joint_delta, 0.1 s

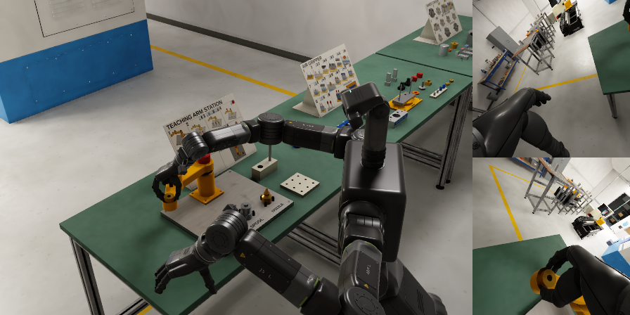R joints 93 12 -83 63 -119 72 -131, 649 -23 238, 0 0 -100, 100 8 0, 35, tips 15 20 124, 23 69 125, 6 70 125, -10 43 56, -22 42 51. L joints 5 99 25 100 96 -80 14, 402 479 382, 0 0 -100, -100 1 0, 96, tips 15 12 123, 21 -106 124, 4 -106 125, -13 -107 122, -28 -104 102. Torso joints 322. Base. Camera 83 1227 1234, 21 -82 -53, -97 -23 -3

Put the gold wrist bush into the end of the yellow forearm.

R506498503496505505496528t500487500i500520500m500520500r500499503l500499503 B500500500
